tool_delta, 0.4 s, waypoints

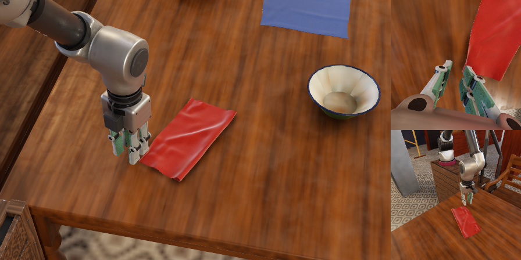R -121 987 832, 0 100 0, 83 0 -56, 28. Camera 1789, 1 75 66, 100 -1 0

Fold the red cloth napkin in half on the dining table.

R528490419500500500500
